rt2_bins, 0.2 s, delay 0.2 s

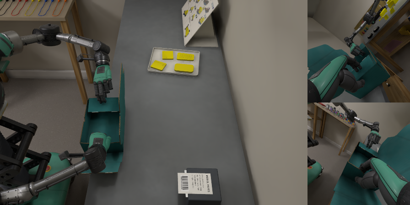R 534 -126 42, -15 23 -96, -2 97 23, 0, tips 15 44 123, 23 57 125, 7 55 126, -9 31 78, -19 32 68. L 532 112 83, 19 -42 -89, 1 90 -43, 33, tips 15 -26 124, 24 -74 127, 7 -73 127, -10 -40 66, -21 -39 60. Base. Camera 786 -731 973, -3 68 -73, 100 4 -1

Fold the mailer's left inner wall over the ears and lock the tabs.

0 128 128 128 128 128 128 254 128 128 128 128 128 128 128 128 128 128 128 128 128 128 128 128 129 123 143 128 131 179 128 128 128 127 133 127 128 129 128 128 128 128 128 128 128 128 128 128
